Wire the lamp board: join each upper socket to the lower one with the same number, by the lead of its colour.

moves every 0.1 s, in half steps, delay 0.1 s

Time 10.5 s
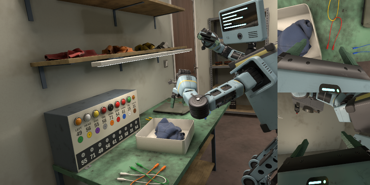C512 R614493586483516403594533489110e678526678 L555597577480595523576500565110e569578494

R472436556432522458500e519550532
R467442570430520457500e523548530
R463454583429520455500e526550530
R459466596429520452500
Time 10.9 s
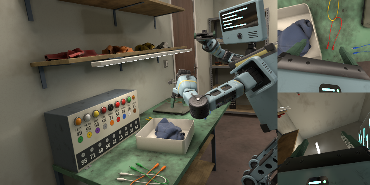C512 R608480599466474410594491467110e683536684 L555596577480595523576500565110e569577494

R454486607428518449500
R455500612429518447500
R455520617430518446500
R456538618430518446500
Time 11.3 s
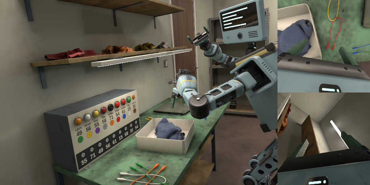C512 R598479622439451437576440474110e690547690 L555597577480595523576500565110e569577494

R462558617432518447500
R466578615432518447500
R472594609435520446500e537546513
R481606603435520446500e538542511
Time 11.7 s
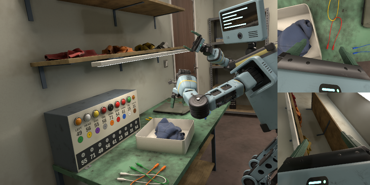C512 R591493647414457472543410505110e698557693 L555597577480595523576500565110e569577494

R492614598435520446500e539538510
R503614596433522450500e536536507
R513618588434522451500e533534505
R521622579436524452500
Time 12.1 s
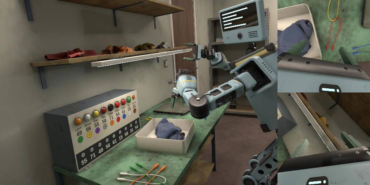C512 R590517668401486501513412547110e705564695 L555597577480595523576500565110e569578494

R533654587430530446500
R503502507498498503500 L502500511 B500500500
hold
hold
